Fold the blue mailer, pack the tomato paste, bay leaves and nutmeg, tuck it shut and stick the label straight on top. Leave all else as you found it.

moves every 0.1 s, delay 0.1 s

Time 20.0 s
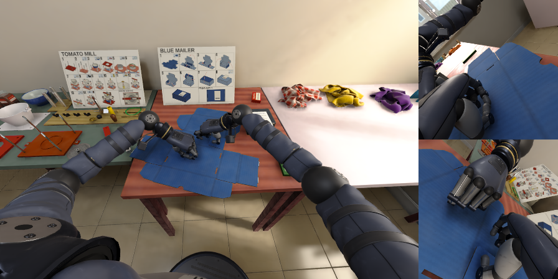C546 R500630366489598514404486524025t517519606i516575608m506543574r490540566l478539560e572589292 L483632344524597495406524525000t517459603i520448607m506456568r490459561l479459555e400599297

hold
R499497502t503500500
R499482502
R502466500t501500500
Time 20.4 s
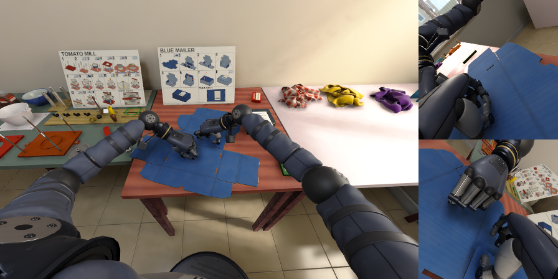C546 R500629366490599514404487524025t519519606i516575608m506543574r490540566l478539560e572588292 L483632344524597495406524525000t517459603i520448607m506456568r490459561l479459555e400599297

R507457497498500500500t499500501e514479505
R516461490496500500500t497500501
R527475479494500500500t497500500
R533490469493500500500
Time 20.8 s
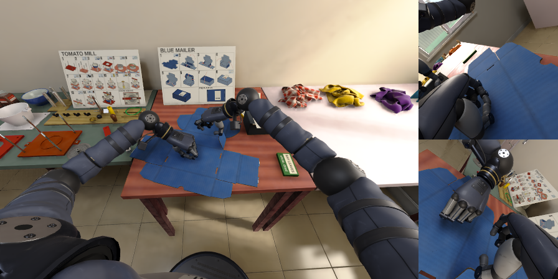C546 R505611362490599511404487525025t518519607i516575608m506543574r490540566l478539560e583581292 L483632344524597495406524525000t517458603i520448607m506456568r490459561l479459555e400599296

R533498464493500499500
R524505459495500499500
R512512454497500499500e533511477
R505516452497500498500 Li500502499
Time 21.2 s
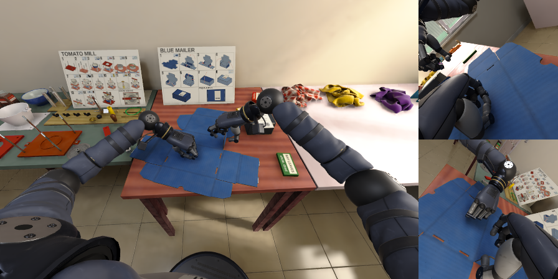C546 R517610347491599504404490526025t517519606i516575608m506543574r490540566l478539560e595584285 L483632344524597495406524525000t517459603i520448607m506456568r490459561l479459555e400599296

R503517452498500498500
R502517451
R502517451498499498500 Lt500502501
R503520463
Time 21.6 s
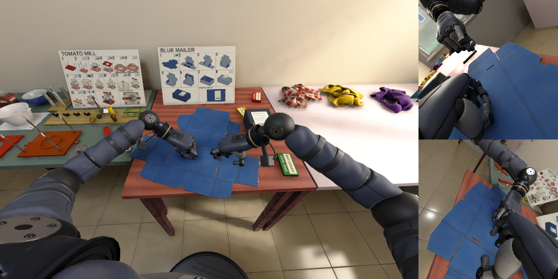C546 R519616324493600503404492526025t517519606i516575608m506543574r490540566l478539560e607589274 L483632344524597495406524525000t517458603i519448607m506456568r490459561l479459555e400599296

R505525482499500499500
R505528495 Lt501502502
R503526501
R500521503
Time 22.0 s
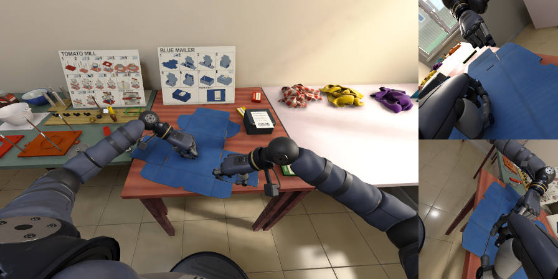C546 R520626313495600502404495526025t517519606i516575608m506543574r490540566l478539560e612594266 L483632344524597495406524525000t517459603i519448607m506456568r490459561l479459555e400599296

R499515503
R498510503
R498506503
R498504502
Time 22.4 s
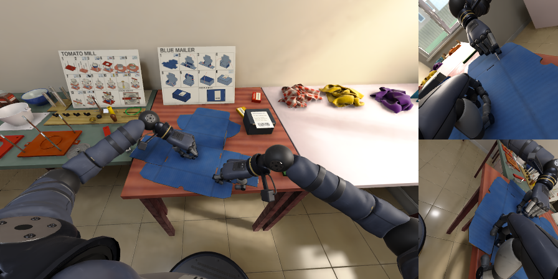C546 R520632313495600502404495526025t517519606i516575608m506543574r490540566l478539560e611597265 L483632344524597495406524525000t517459603i519448607m506456568r490459561l479459555e400599296

hold
hold
hold
R497503502
R495502503i500501501
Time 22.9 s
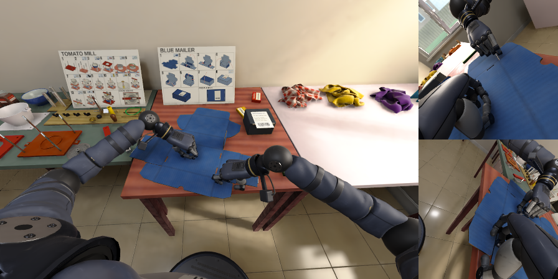C546 R520633313495600502404494526024t517519606i517574607m506543574r490540566l478539560e611598265 L483632344524597495406524525000t517459603i519448607m506456568r490459561l479459555e400599297

R494502503
R494500504500500502500
R496496503501500504500i499502502
R497492503501500506500i500501501
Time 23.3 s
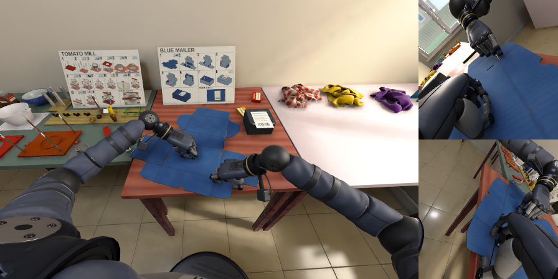C546 R517632314493600502404493526026t517517607i516575608m506543574r490540566l478539560e609598266 L483632344524597495406524525000t517459603i519448607m506456568r490459561l479459555e400599297

R497490502502500508500t500502499i500500499 Lt500501502
R497489502502500509500t499503499i500499499
R496488503502500510500t500504498
R495487503503500511500
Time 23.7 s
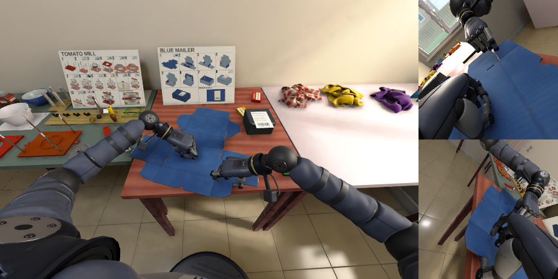C546 R517628314481598505405481526027t517517607i516575607m506543574r490540566l478539560e611599263 L483632344524597495406524525000t517459603i519448607m506456568r490459561l479459555e400599297

R494487503503500513500t499505498
R492487504503500513500
R489489504502500508500
R487491505
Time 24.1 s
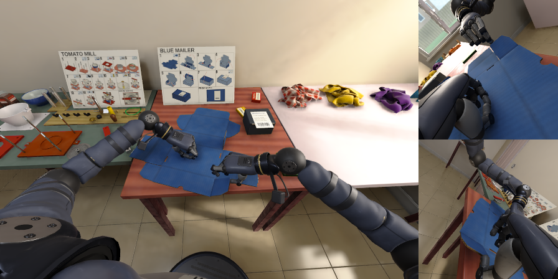C546 R515621315465593510410464524024t517519606i516574607m506543574r490540566l478539560e613601258 L483632344524597495406524525000t517459603i519448607m506456568r490459561l479459555e399599297

R486493506t500503499
R485495506t500502500
R484501507t501500500
R483506508t501499501
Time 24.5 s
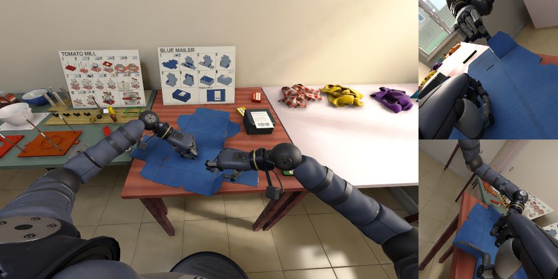C546 R510617316464593511410463524021t516523604i516574607m506543574r490540566l478539560e611601262 L483632344524597495406524525000t517459603i519448607m506456568r490459561l479459555e400599297

R481510509t501497502 Lt501501502
R478511509498499498500t501494503e484501515
R478513509497500495500t500491504
R478506508498500493500t499496502
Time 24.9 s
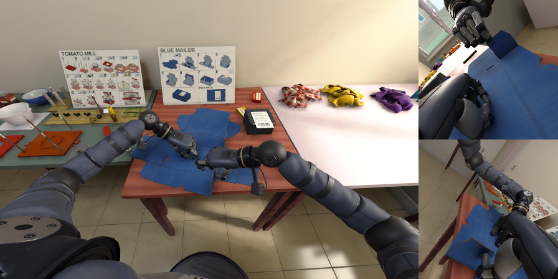C547 R501619318467594509409466524023t517520606i516574607m506543574r490540566l478539560e605601267 L483632344524597495406524525000t517458603i519447607m506456568r490459561l479459555e400599296

R479508507498500492500
R479512508498500492500
R482516508498500492500
R485517506498500493500
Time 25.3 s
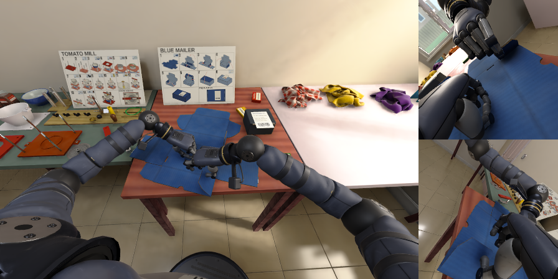C546 R493623321478597506406478525026t517518607i516574608m506543574r490540566l478539560e595600276 L483632344524597495406524525000t517458603i519447607m506456568r490459561l479459555e400599296

R489517505498500494500t500500499
R492516504499500496500t500501499
R496513503499500498500t501501499
R498509503
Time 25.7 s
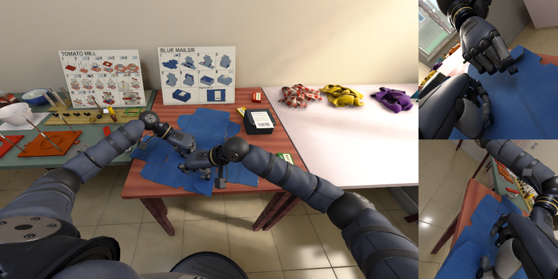C546 R489630322486599504404486525026t516518606i516574608m506543574r490540566l478539560e588599280 L483632344524597495406524525000t517458603i519447607m506456568r490459561l479459555e400599296

R499506502
hold
Rt501500500
hold
R499503502t501504500i501496500 L501513500
R499491502t500504500i501495500 L501501499t500507504i499496500m500500501r500500501l500501501
